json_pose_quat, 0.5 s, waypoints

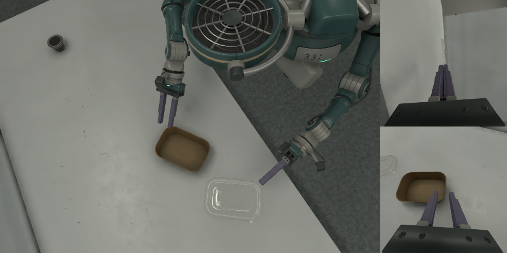R 258 -466 85, 67 -24 -70, -47 -87 -15, 28. L 462 -170 63, 62 -78 -10, 6 -8 99, 0. Camera 671 -319 1032, -38 -7 -92, 2 100 -8
{"right": {"position": [0.258, -0.466, 0.085], "rotation": [0.025, 0.885, -0.257, 0.388], "gripper": 0.028}, "left": {"position": [0.462, -0.170, 0.063], "rotation": [0.632, 0.702, 0.244, 0.221], "gripper": 0.000}}

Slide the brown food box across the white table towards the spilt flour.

{"right": {"position": [0.304, -0.487, 0.036], "rotation": [0.024, 0.887, -0.251, 0.386]}, "left": {"position": [0.462, -0.169, 0.063]}}
